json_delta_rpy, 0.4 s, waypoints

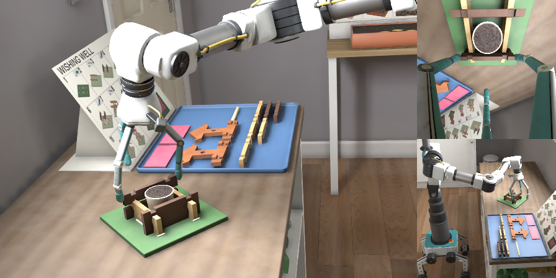R 693 -69 872, 16 -18 -97, 96 26 12, 128, tips 0 -74 200, 66 40 199, -52 30 201. Base. Camera 315 948 1383, 20 -90 -38, -98 -18 -10

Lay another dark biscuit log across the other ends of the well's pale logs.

{"arm": {"position": {"x": 0.4, "y": -0.2, "z": -4.4}, "grip": 0.64, "thumb": {"thumb_x": 0.0, "thumb_y": 9.4, "thumb_z": 1.0}, "index": {"index_x": -10.1, "index_y": -13.2, "index_z": 1.4}, "middle": {"middle_x": -0.1, "middle_y": 0.0, "middle_z": -0.1}}, "base": {"forward": 0.0, "left": -0.1, "turn_left": 0.0}}
